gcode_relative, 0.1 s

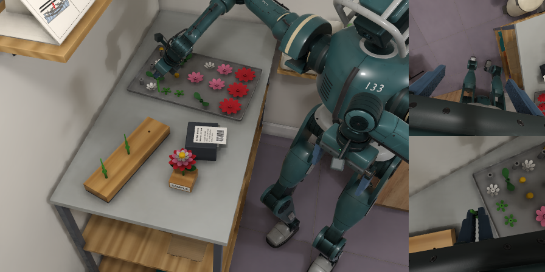R 317 -636 168, 14 -55 -83, -97 -26 1, 7. L 390 147 400, 0 0 -100, 0 -100 0, 110. Base. Camera 997 346 1197, -44 -47 -76, -73 68 0

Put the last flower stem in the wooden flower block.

T1 G91 G1 X14.7 Y17.3 Z-1.0 A0.0 B0.0 C0.0 S0.0
